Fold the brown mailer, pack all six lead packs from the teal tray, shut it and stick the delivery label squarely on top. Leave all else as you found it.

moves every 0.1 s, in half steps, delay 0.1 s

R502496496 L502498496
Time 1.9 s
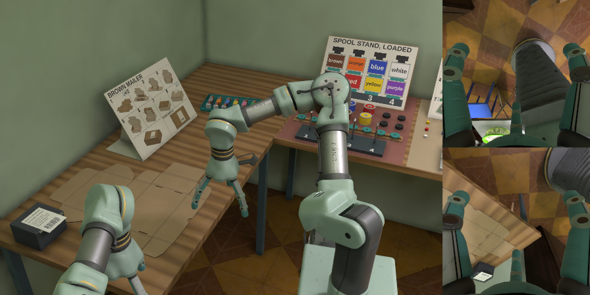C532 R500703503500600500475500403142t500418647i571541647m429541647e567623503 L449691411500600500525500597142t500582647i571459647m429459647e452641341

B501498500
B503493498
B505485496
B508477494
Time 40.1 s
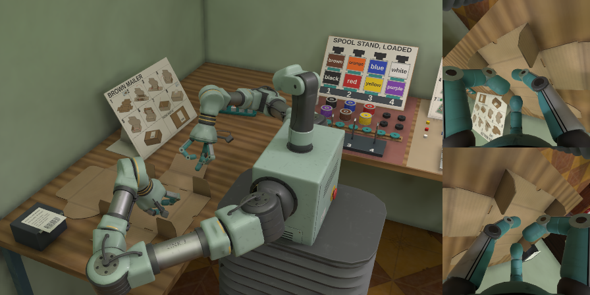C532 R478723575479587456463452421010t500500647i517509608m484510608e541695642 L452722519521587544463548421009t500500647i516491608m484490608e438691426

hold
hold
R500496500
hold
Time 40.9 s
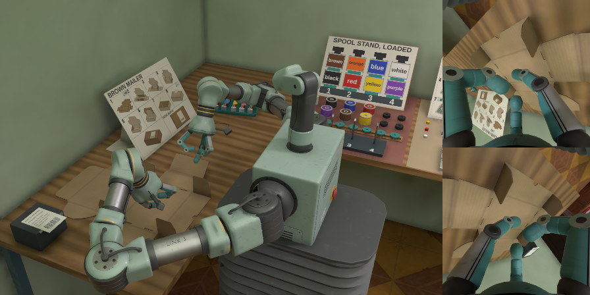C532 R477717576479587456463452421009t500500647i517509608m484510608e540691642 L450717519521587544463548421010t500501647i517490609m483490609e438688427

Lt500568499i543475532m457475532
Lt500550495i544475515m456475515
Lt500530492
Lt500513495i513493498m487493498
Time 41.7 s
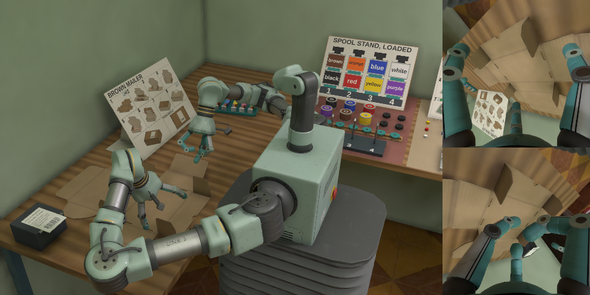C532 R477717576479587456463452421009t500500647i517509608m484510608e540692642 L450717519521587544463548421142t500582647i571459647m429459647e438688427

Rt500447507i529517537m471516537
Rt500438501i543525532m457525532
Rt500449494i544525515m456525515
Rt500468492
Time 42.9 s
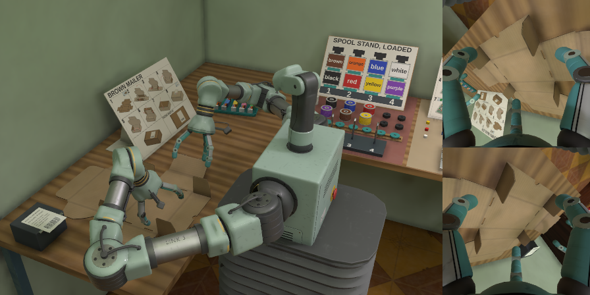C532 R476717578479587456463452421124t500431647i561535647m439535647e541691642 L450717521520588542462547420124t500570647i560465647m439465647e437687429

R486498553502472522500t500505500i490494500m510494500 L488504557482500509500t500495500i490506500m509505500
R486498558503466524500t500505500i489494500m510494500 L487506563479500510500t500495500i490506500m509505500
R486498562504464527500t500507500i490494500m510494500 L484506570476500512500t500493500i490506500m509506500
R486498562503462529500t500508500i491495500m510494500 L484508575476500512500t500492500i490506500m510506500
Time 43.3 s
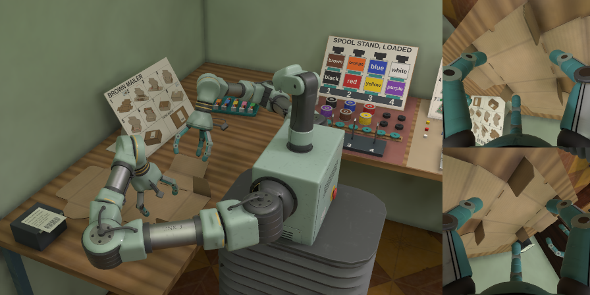C532 R473717586476586454479449416101t500438647i549528647m451528647e546691644 L447718530516593533460537416101t500562647i548472647m450471647e433683443

R485498564505462530500t500509500i496497500m504498500 L483508577476500512500t500492500i496502500m509505500
R486500562503462529500t500509500i497498500m504498500 L485508573477500513500t500492500i496502500m504502500
R483500563505462530500t500508500i498499500 L486508567478500511500t500492500m503502500
R487500561504464527500t500501500i493496499m508496499 L488510557481500510500t500492500
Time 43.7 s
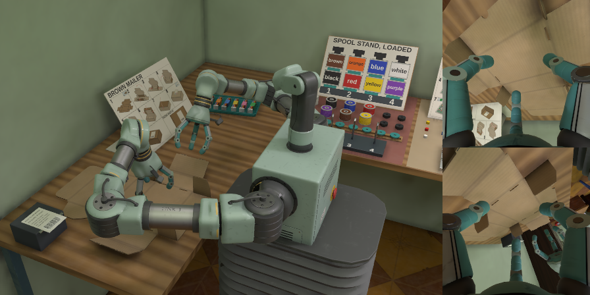C532 R471718597473582450506450414082t500448647i541524647m458524647e551691645 L444720542510598519458522412081t500552647i540477647m460477647e432676462

R488502557504466527500t500512498i480489495m520489495 L489514548484500510500t500493499i487507497m513508497
R493506553503468524500t500505500i496498500m504498500 L491520538486500509500t500497500i499500500m501500500
R498510548504470522500t500501500i507504501m493504501 L492526532486500509500
R504516545504472522500t500496501 L494532524487500507500m495497501
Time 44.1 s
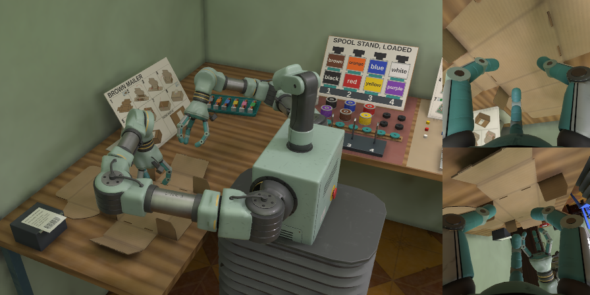C532 R468718607471579446531454417056t500458646i528516644m472517644e553691645 L442723551505599509457510410063t500544646i532481646m467481646e434672476

R511524540504472522500 L497538519487500507500
R517532536504472522500 L499546511488500505500
R519540532504470522500 L502554505i501500500
R519544528503474520500 L500560500
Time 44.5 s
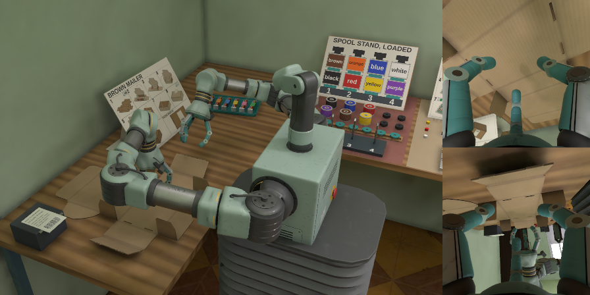C532 R469722614470576442550461423075t500455647i539523646m461523646e556693646 L441729555501600501457502410071t500544647i537478647m462478647e436673483

R516550522 L501564498
R511552513501492507500 L500560496
R506556505 L502554496
R503556499 L502544496
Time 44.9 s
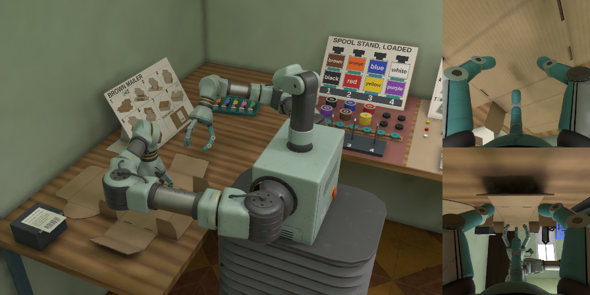C532 R472730619471574440562467429075t500455647i539523646m461523646e559696646 L441740555501600499457500410072t500544647i538478647m462478647e436679485

R500554496 L501538498
R499550493 L501530498
R497542492 L501526498
R499530493 L502522496
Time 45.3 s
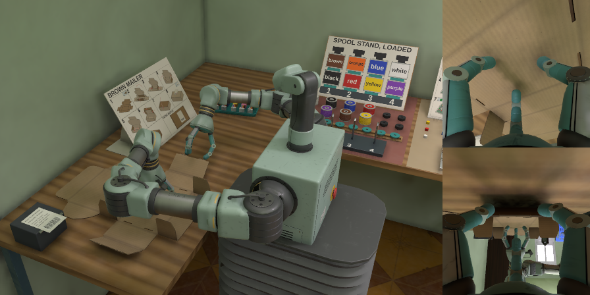C532 R472740619470574440562467429075t500455647i539523646m461523646e559700645 L441747555500600500457500410072t500544647i538478647m462478647e436684485

L502522496
R502504496 L502518496
hold
Lm499499500
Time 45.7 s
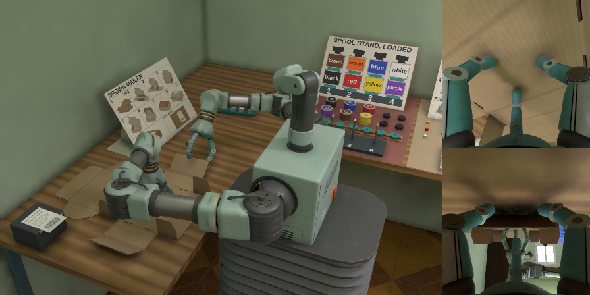C532 R472744618470574440562467429075t500455647i539523646m461523646e559702645 L441749555500600500457500410071t500544647i538478646m462479646e436686485

hold
hold
hold
Li500499501
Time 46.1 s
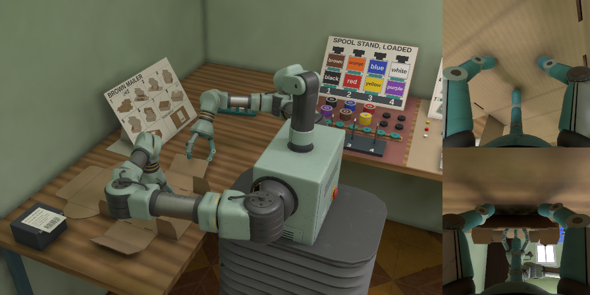C532 R472744618470574440562467429075t500455647i539523646m461523646e559702644 L441749555500600500457500410071t500544647i538478646m462479646e436686485

Lm499498501
hold
R499496497
Lm499498502
hold
R499498497 Lm498498502
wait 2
R489500474 Lt500499499i500498501m498497501
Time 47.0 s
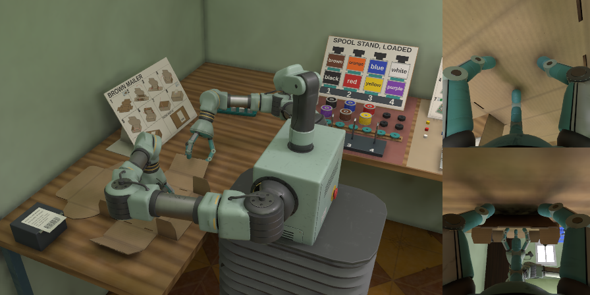C532 R472744618470574440562467429075t500455647i539523646m461523646e559702644 L441749555500600501457501410071t500544647i538478646m463479647e436686485

R477502452
R469502434
R468498432 Lt500501500m497497501
R471480438492500503500 L502516496497500501500t500501501i500498502
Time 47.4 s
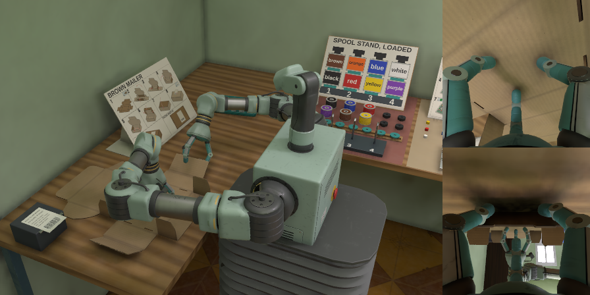C532 R468745611470574440562467429075t500455647i539523646m461523646e557703644 L441749555500600501457501410071t500543646i538478646m463479646e436686484

R475462444486500506500
R480448456479500510500
R486442466476500512500 Lm497496501
R486444470476500512500
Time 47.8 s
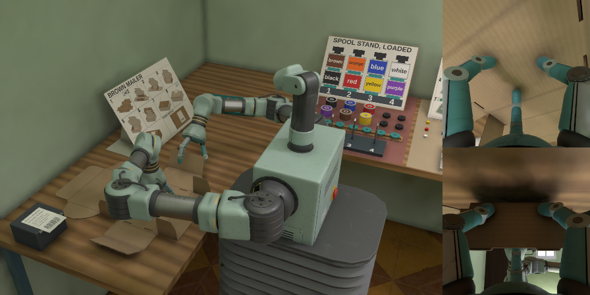C532 R464739603468569435563464431076t500454647i541522646m461523646e553705643 L441749555501600501457501410071t500544647i538479647m462479646e436686485

R485446468476500512500t500501500i498502501 Li500497501
R481450459i497502501
R478454450 Lm497495501
R476460442496500503500i497502501
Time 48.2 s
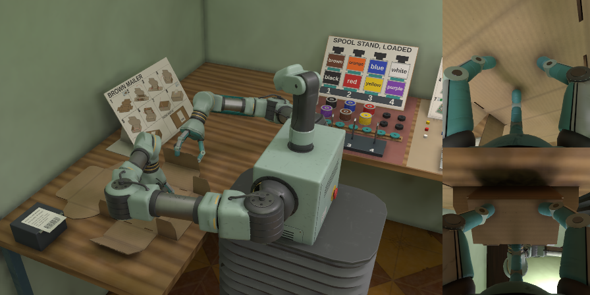C532 R462730598465559427565460436075t500455647i540522646m461523646e553706642 L441749555500600501457501410071t500544647i538479647m462479646e436686485

R472466441 Lm496495501
R470474437 Lt500501500i500497501
R469482434
R468490432
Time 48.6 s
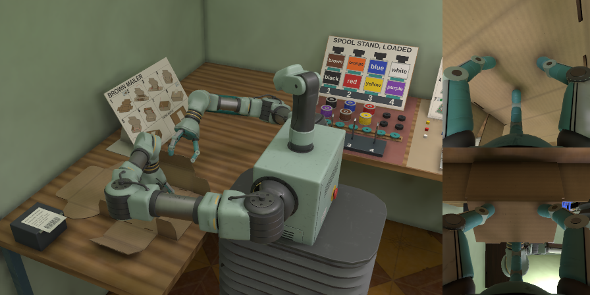C532 R457724588465558426566459437075t500455647i538523647m459524646e547706641 L441749555500600501457501410071t500543647i538478646m462478646e436686485

R471496435i500501500m502499500 Li501497501
R477500452
Lm496495501
Lt500502500
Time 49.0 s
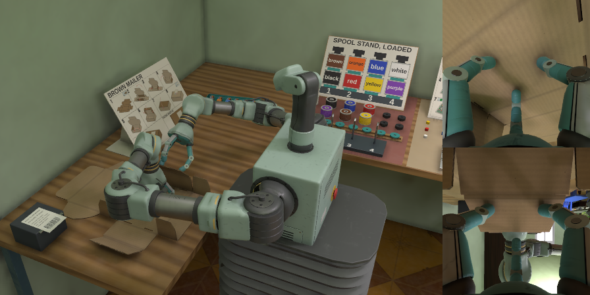C532 R453724579464558426566460436075t500455647i539524647m461523646e540707639 L441749555500600501457501410071t500543646i538478646m462478646e436686485

Li501497501
R501498498m499500500
Ri501499500 Lm496495502
Lt500501501
Li501496502
hold
Lm495495501
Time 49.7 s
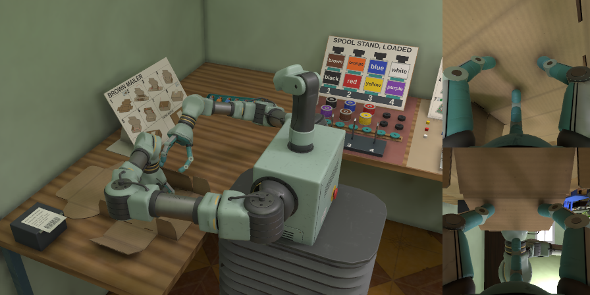C532 R453724579464557426566460436075t500455647i539523647m460523646e540707638 L441749555500600501457501410072t500544647i538478647m462478647e436686485

R498502499 Li501496501
Lm495494501
Ri501499499
Ri502499499
Lt500501500
Ri502499500
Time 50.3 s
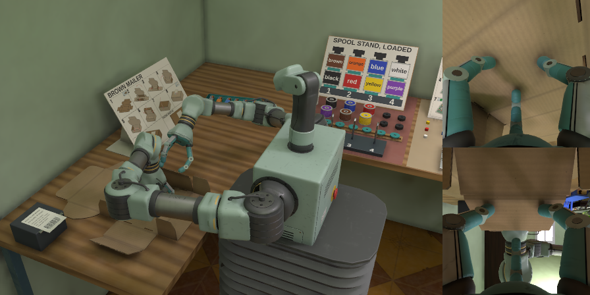C532 R453724579464557426566460436075t500455647i539523646m460523646e540707638 L441749555500600501457501410072t500544647i538478647m462478647e436686485

hold
R506494510t500491500i509503501m494504500 L503500499t500500499
R516484531t500488500i514507501m490506500 L503468504m494494501
R525472551i514507500 L506428505501504503500i502496501m494494500
R534460565i511506499 L510386503507510504500i501500499m498499499
R536446561 L515374483520528510500i500503499m503504499
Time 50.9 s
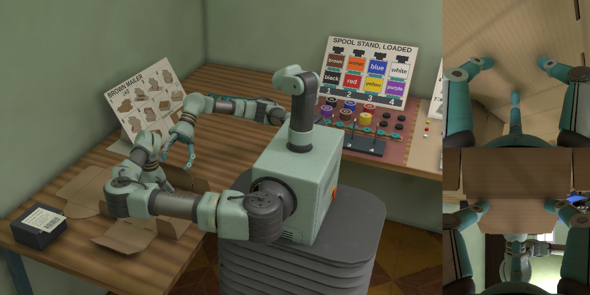C532 R454723583464558426565459436097t500444647i551528647m452528647e543706640 L441746556500600500457500410078t500544646i539475648m458473648e436684485

R530432547i501501500 L516386456539554520500i499503499m504505499
R517430524501502498500i495499501 L514412429553576528500t500500501
R501436498504506493500i494498501 L514434408563588530500m502502500
R486452470510516485500i495498500 L515450397565590531500
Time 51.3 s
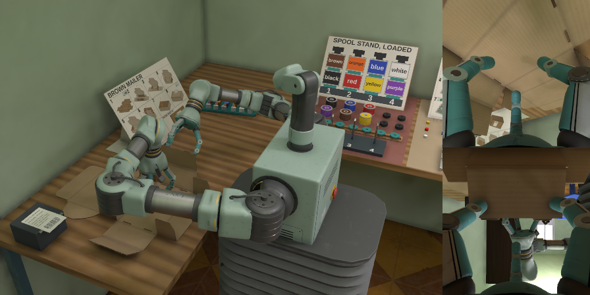C532 R459713592464557427565460436102t500443647i555531646m451528646e547700643 L443727552493598519435510424074t500544646i538477647m461477646e433675472

R474468441519530472500 L519456395567592532500
R464480418527546460500 L528462398567592532500e547564279
R452486396535560450500 L539468403566592534500
R447490389537566447500 L555480416564588533500
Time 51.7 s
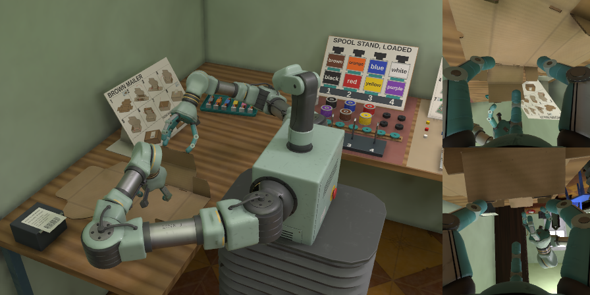C532 R456708586463568437550458425099t500443647i550529646m451528646e540693642 L446719536496582557405514473072t500544647i538477646m462478646e435683435

R448494392537564447500 L567494436561584530500
R453500404535560450500 L574506453558580528500
R462512422531552458500 L577516465554576526500
R470524437526546462500 L576522474552570525500e543568461
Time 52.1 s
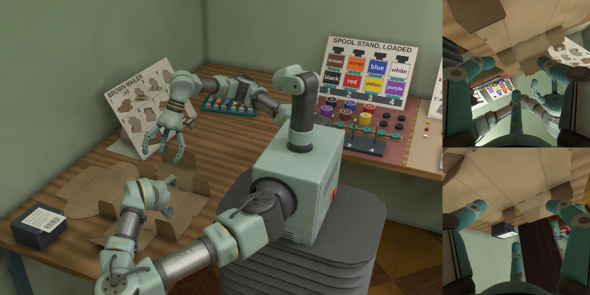C532 R447707569469589466508467406099t500443647i550529646m451529646e517678630 L456717525518559579403498524072t500544647i538477646m462478647e447693409

R477548454526546462500 L566544482540552518500e534570477
R483572468528550458500 L548568489523530512500e527564487
R490598481527548460500 L524588497
R496618491524540467500 L506594501
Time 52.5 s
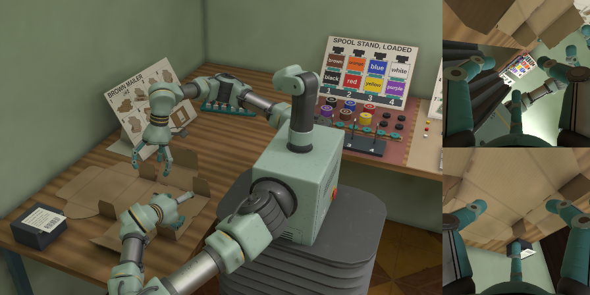C532 R442714560485598488475484404099t500443647i550529646m451529646e501670615 L467723521538543582417478550072t500544647i538477646m462478647e454703403

R499630497516526479500 L497572505
R502632501 L498540504
R504616502 L501512503
R504594502
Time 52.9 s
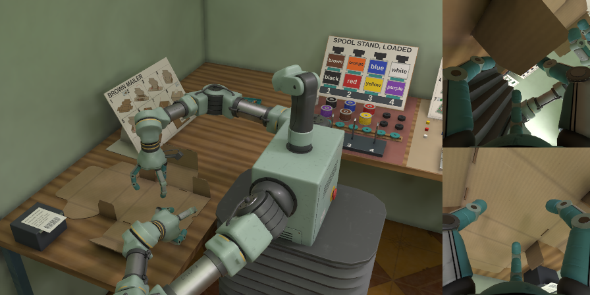C532 R442735559500600500457500410099t500443647i550529646m451529646e494678607 L468736521539542582418476551072t500544647i538477646m462478647e456709404

R504568500
R503546499
R503532499
R502526501
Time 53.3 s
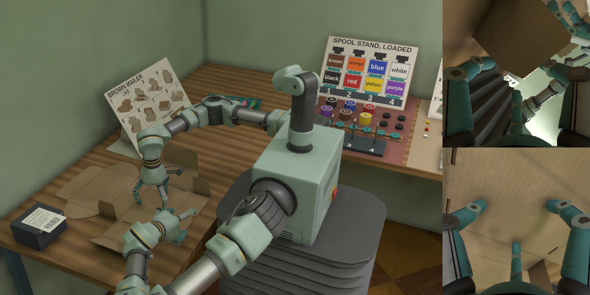C532 R442749559500600500457500410099t500443647i550529646m451528646e494687607 L468736521539542582418476551072t500544647i538477646m462478647e456709404

R504526502
Ri499501501
hold
Rt500501500m500501501
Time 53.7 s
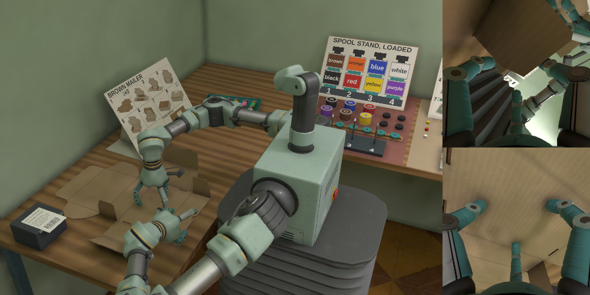C532 R442750559499600500456500410099t500443646i550528645m451528646e494688606 L468736521539542582418476551072t500544647i538477646m462478647e456709404

Ri498501502
hold
Rm500502501
Rt500501501i498502502
L501498503
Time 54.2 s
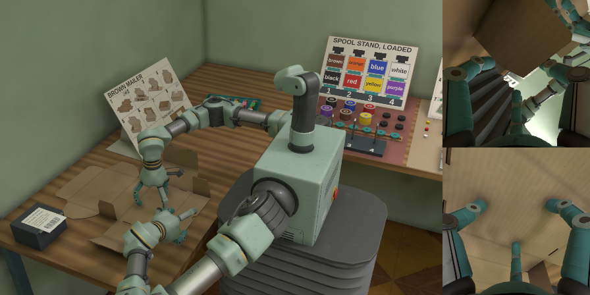C532 R442749559499600499456499410098t500443646i550528646m451528646e494688607 L468736521539542582418476551072t500544647i538477646m462478647e456709404

Ri497502502m500502501
L500498504
hold
hold
hold
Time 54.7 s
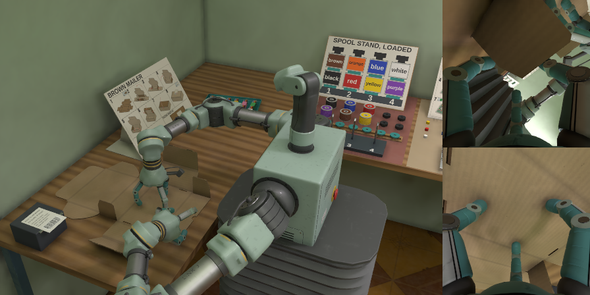C532 R442749559500600499456499410098t500443647i550528646m451528646e494688607 L468736521539542582418476551072t500544647i538477646m462478647e455709404

Ri497503502 L488500501
Ri496503502m499502501 L479498501500502500500
L471492503499502497500
L473482509499500497500
Rm499503501 L469472516497498494500
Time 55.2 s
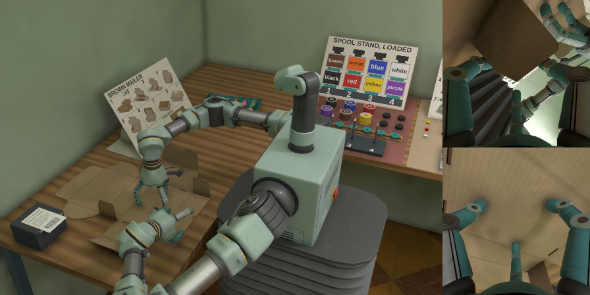C532 R442749559500600499456499410098t500443647i550528647m451528647e494688607 L465736522540542581418477552072t500544647i538477646m462478647e455709405

Rt500501500 L466464518496496491500
Ri496503501 L459458524495494488500i500501500
L453458525495492488500
Ri496503501 L447462529495492488500i500505500
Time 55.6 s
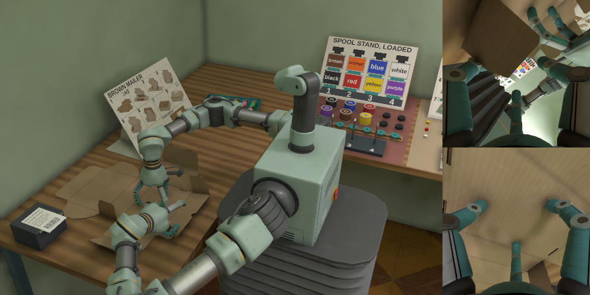C532 R442749559499600499457499410098t500443647i550528647m451528647e494688607 L459730524540542581415483551074t500544647i538473646m462478647e452708408

L441466530493492487500i499507500
Ri496503501 L438474533493492487500i498508500
L435482534493492487500i500511500
L435492534495492488500i502512500
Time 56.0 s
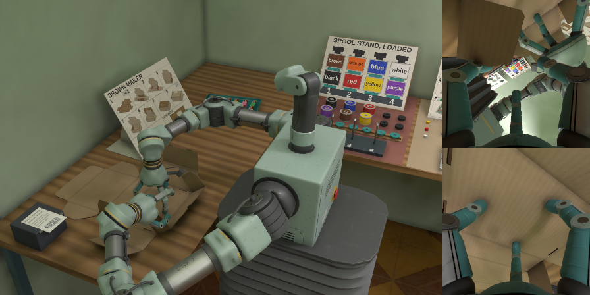C532 R442749559499600499457499410098t500443647i550529647m451528647e494688607 L451725529540542581412493547073t500544647i535472646m462478647e448707413

L433502533495492488500i504512500
L435512534495492488500i505508500
L440520532494494490500i507508501
L459520524497496494500i509506501
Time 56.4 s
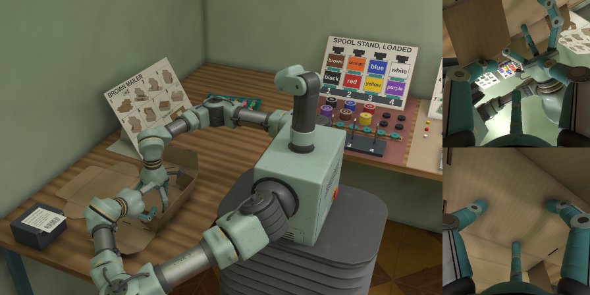C532 R442749559499600499457499410098t500443647i550529647m451528647e494688607 L440724534540542581410502543068t500544647i532479646m462478647e444707421

Ri495503501 L483512511i510505501
Rm500503500 L520494492503502506500i511503500
Rt500500501 L550480477505504512500i511500500
L576478463509508518500i512498500
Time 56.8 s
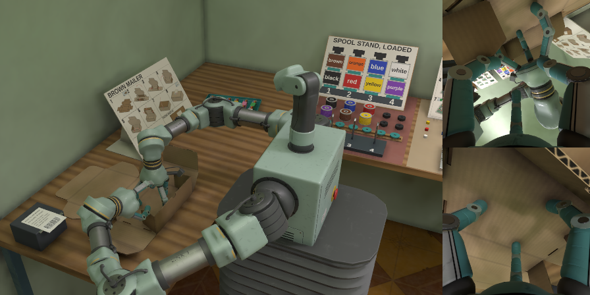C532 R442749559499600499457499410098t500443646i550529647m451528647e494688607 L438725535540542581410503543068t500544647i534485646m462478647e443707424

L585482458508508515500i512497500
L563474470502502501500i511496500
Rm500503500 L527462487493492483500i510496501
Rt500499500 L480462512485482468500i507497501
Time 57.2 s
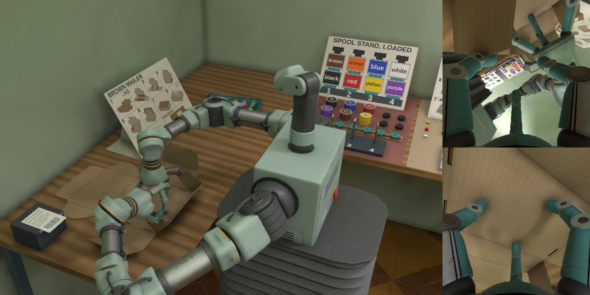C532 R442749559500600499457499410098t500443647i550529647m450528646e494688607 L450721529539543581411496545074t500544647i544482646m462478647e446705415

L445476528480478456500i495497500
L413494545476472447500i492498500
L393504555471466438500i492499500
Rt500499500 L380506562468462432500
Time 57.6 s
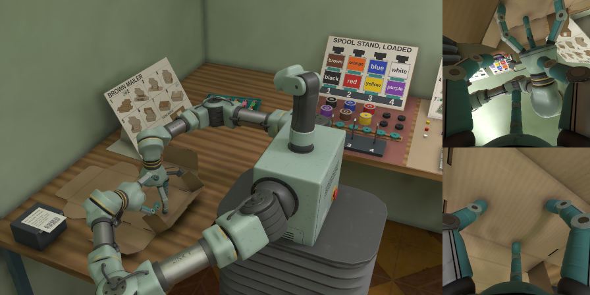C532 R442749559500600499457499410098t500443647i550529647m450528646e494688606 L440717534539542582408524532074t500544647i541478647m462478647e444703419

Rm500504501 L375508563467460429500
L374508565465460428500
L375508563467460429500
Ri494502501 L380514562468462432500
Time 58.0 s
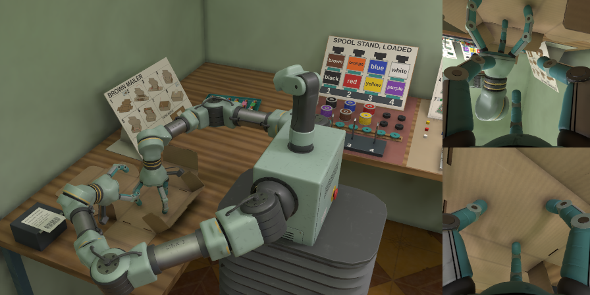C532 R442749559500600499457499410098t500443647i550529647m450528646e494688607 L420718544538542582422563504072t500544647i538478647m462478647e437701435

L387522556468464436500
L403542549474470446500
L422560538478476459500
L449574525486484475500
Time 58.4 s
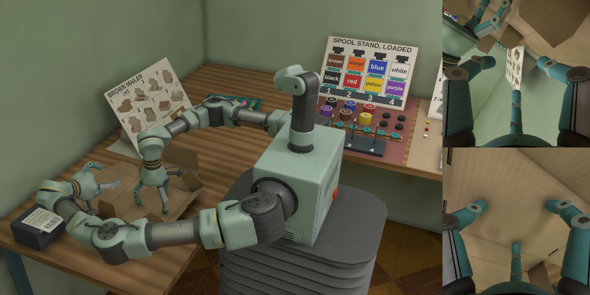C532 R442749559499600499457499410098t500443647i550529646m450528646e494688607 L401723553538542583451585480072t500544647i538478647m462478647e433697457

L476578512493490487500
L495564502
Rt500498500 L504540497
hold
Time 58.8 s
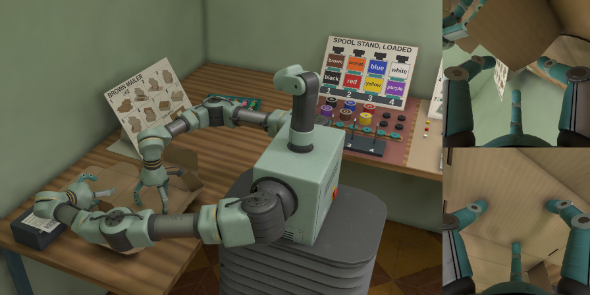C532 R442749559499600499457499410098t500443647i550529646m450529646e494688607 L397735555537542583460588473072t500544647i538478647m462478647e435700471

hold
Rm500504501
hold
Ri493502501
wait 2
L504500497
hold
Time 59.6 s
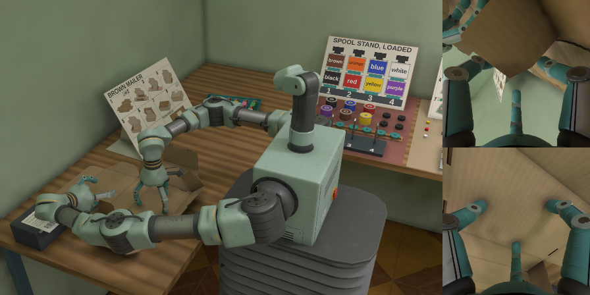C532 R442749559499600499457499410098t500443646i550529646m450528647e494688607 L397736555537542583460588473072t500544647i538478647m462478647e435701470

hold
hold
L503498499
L509498496
Rt500498501 L518498491
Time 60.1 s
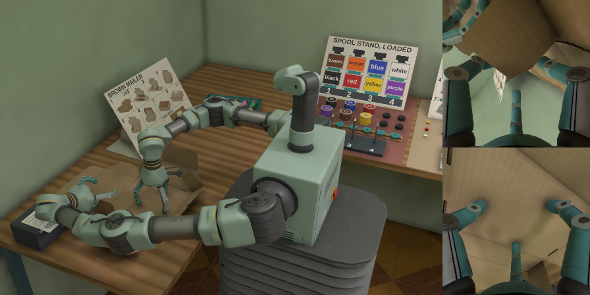C532 R442749559499600499457499410098t500443646i550529646m450528647e494688607 L397736555537542583460588473072t500544647i538478647m462478647e435702470

Rm501504501 L524492488501500503500
L530484486502502505500
L533474483504506509500
L539464482506508514500
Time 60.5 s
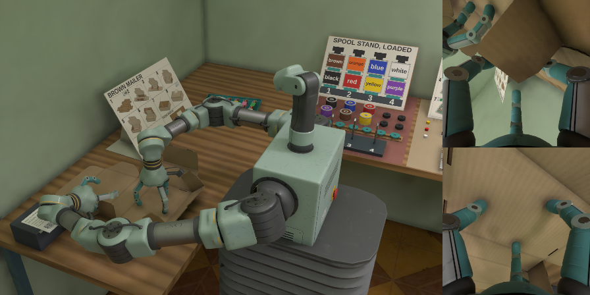C532 R442749559499600500457499410098t500443647i550529646m451528647e494688607 L400735553536542583459587474072t500544647i538478647m462478647e435703462

L550462478507510517500
Rt500497500i492502502 L556462475510512521500
Rm501505500 L562466471510512521500t500498499
L565474471510514521500t500497499
